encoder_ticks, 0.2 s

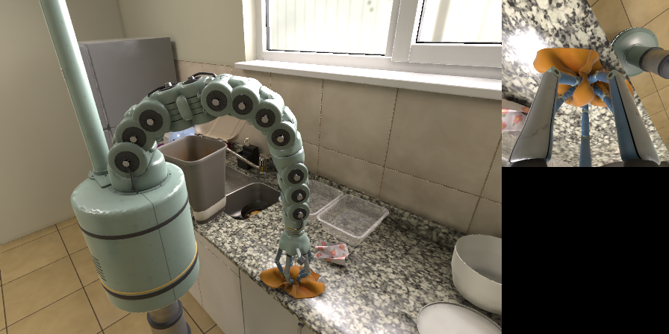R joints 34 25 9 23 -20 4 -121, 347 -290 20, 0 0 -100, 0 100 0, 16, tips 0 -12 190, 9 -3 191, 7 9 191, -11 16 189, -17 -6 189. Torso joints 426. Camera -193 -750 790, 57 69 -45, 75 -66 -5
2435,2336,2147,2308,1820,2096,668,16,0,-12,190,9,-3,191,7,9,191,-11,16,189,-17,-6,189,426

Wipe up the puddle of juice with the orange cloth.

2361,2345,2187,2285,1871,2116,606,41,0,21,173,-36,11,162,-21,-29,162,13,-19,167,22,7,167,426
